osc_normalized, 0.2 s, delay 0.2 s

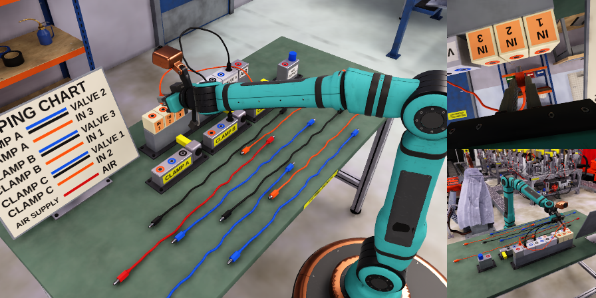R 805 232 186, 91 7 -42, -8 100 0, 14. Base. Camera -70 816 908, 53 -51 -67, -70 -72 0

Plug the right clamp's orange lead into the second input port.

[0.003, 0.000, -0.037, 0.000, 0.000, 0.000, 1.00, 0.000, 0.000, 0.000]
